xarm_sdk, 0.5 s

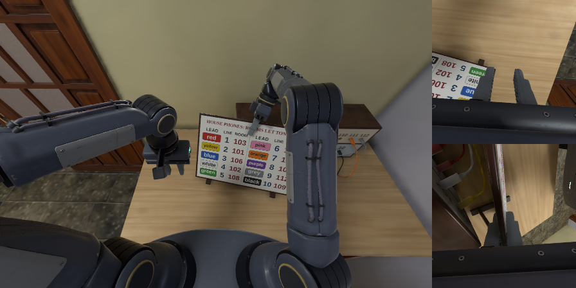R 517 -140 250, -39 35 -85, -86 19 47, 6. L 308 124 309, 0 0 -100, 0 100 0, 29. Base. Head 0 52. Camera 48 0 774, 61 0 -79, 0 -100 0
right.set_servo_cartesian([517.2, -139.7, 249.6, 151.2, 13.4, -109.9])
right.set_gripper_position(46)
left.set_servo_cartesian([307.5, 124.0, 308.5, 180.0, 0.0, 179.9])
left.set_gripper_position(222)
base.move(0.0, 0.0, 0.0)
head.move(0.1, 52.1)

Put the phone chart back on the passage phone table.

right.set_servo_cartesian([516.6, -139.6, 249.0, 151.3, 12.9, -109.9])
right.set_gripper_position(384)
left.set_servo_cartesian([307.4, 124.2, 308.6, 180.0, 0.0, 179.9])
